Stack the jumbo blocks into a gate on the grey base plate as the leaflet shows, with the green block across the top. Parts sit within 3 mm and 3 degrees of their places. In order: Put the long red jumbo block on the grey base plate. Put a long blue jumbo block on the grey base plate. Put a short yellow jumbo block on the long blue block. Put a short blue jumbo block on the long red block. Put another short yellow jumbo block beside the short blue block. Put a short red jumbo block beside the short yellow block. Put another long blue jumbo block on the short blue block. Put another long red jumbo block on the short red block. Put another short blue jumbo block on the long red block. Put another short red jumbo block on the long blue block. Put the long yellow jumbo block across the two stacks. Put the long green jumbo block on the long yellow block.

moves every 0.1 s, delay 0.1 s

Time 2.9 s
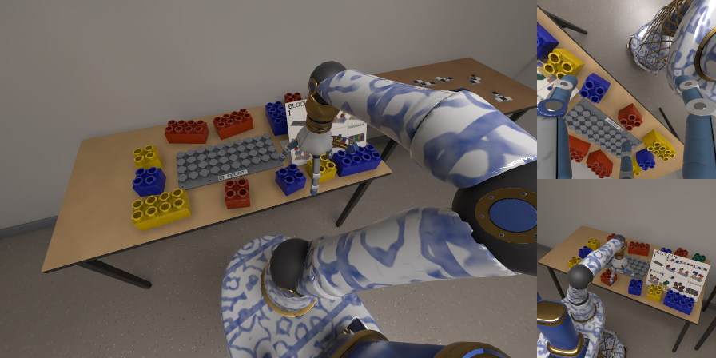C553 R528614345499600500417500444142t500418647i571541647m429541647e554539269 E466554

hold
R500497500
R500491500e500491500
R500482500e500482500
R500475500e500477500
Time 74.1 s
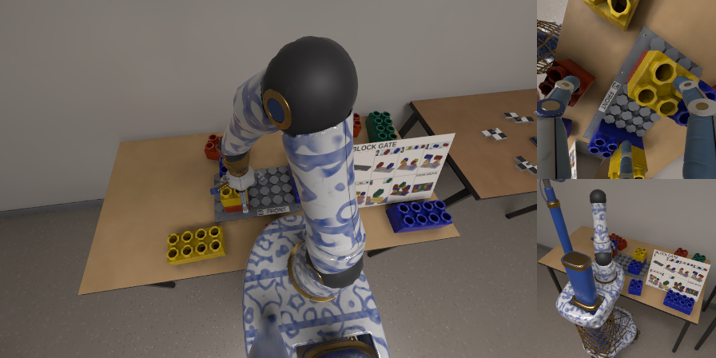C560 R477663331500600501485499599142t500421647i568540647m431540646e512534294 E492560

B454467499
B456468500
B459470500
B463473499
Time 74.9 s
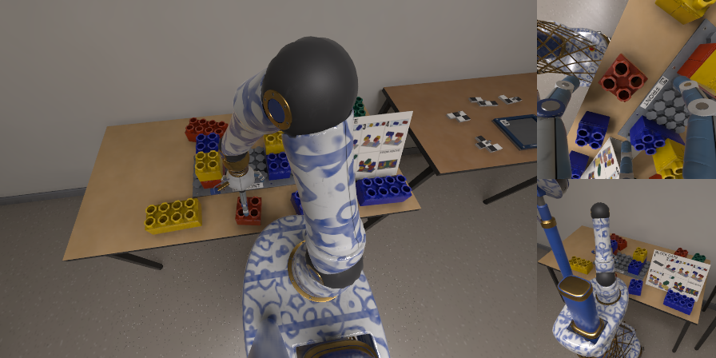C560 R477663331500600501485499599142t500421647i568540647m431540646e510534297 E492560

hold
hold
hold
hold
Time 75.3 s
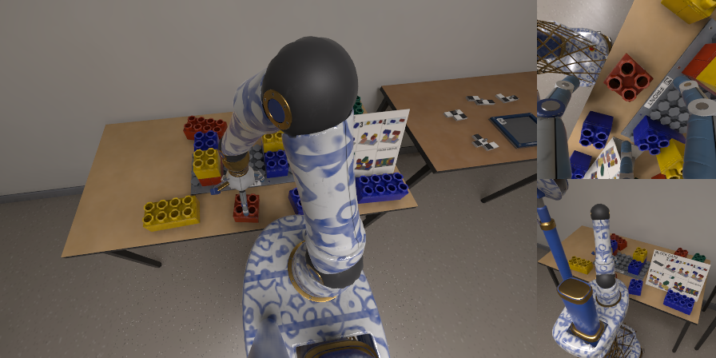C560 R477663331500600501485499599142t500421647i568540647m431540646e510534296 E492560

R500500500
hold
hold
R500506501500502500500
R499513502500505500500
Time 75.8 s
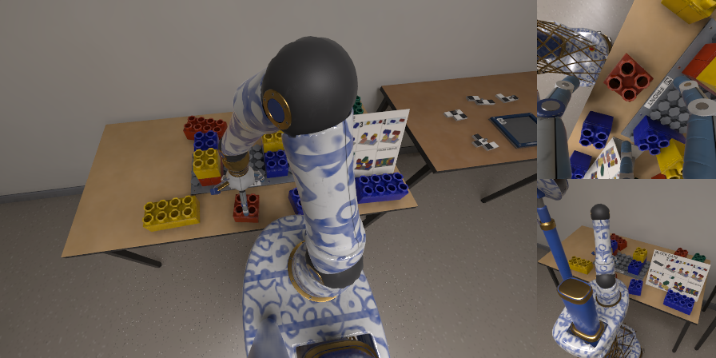C560 R477664331500600501485499599142t500421647i568540647m431540646e509535297 E492560

R499524503500508500500
R498532504500510500500
R498534503500509500500
R499529503500507501500
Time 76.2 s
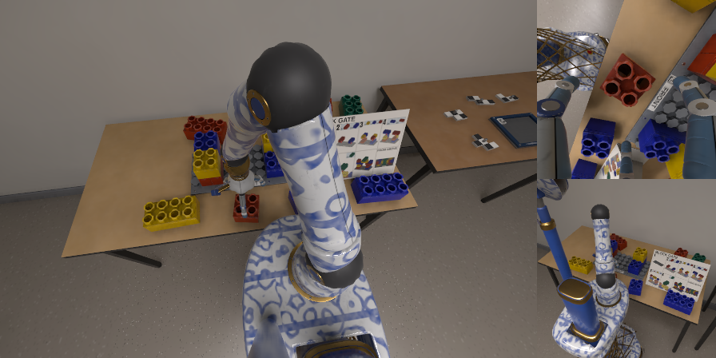C560 R477673332500600500495500600142t500421647i568540647m431540646e504539303 E492560

R500521501500505501500
R500512500
R500506500
hold
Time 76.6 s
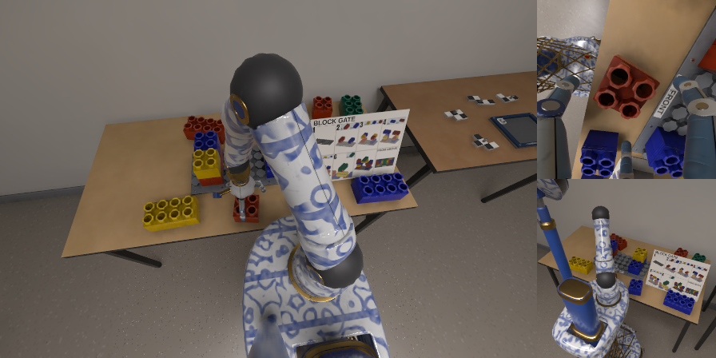C560 R476682333500600500503500600142t500421647i568540647m431540646e499545309 E492560

hold
hold
R500508500t500503500i498499500m503499500
R500518500t500505500i496498500m505498500
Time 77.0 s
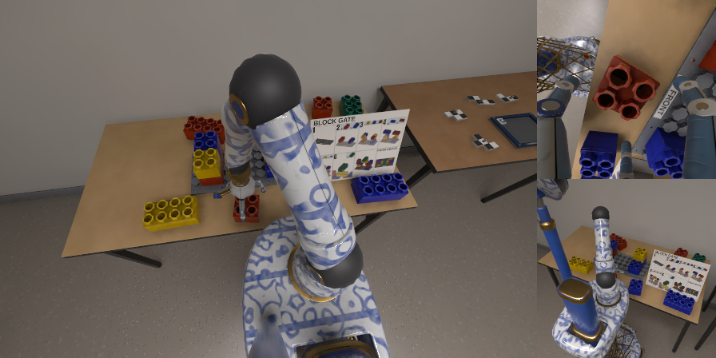C560 R476684333499600500503500600141t500422647i568539647m432539647e498546310 E492560

R500527500m505498500
R500530500t500503500i497498500m504497500
R500529500t500502500i497498500m504497500
R500524500t500502500i497498500m504497500
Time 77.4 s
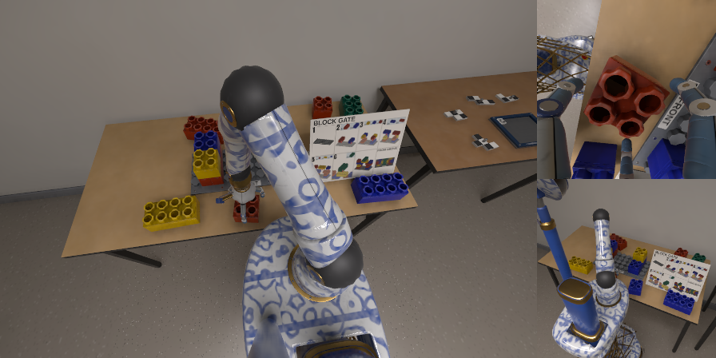C560 R476694333500600500503500600131t500426647i564537647m437536647e493553315 E492560

R500517500t500502500i497498500m504498500
R500511500t500503500i497498500m504498500
R500506500t500503500i497498500m504498500
Rt500503500i497498500m504498500
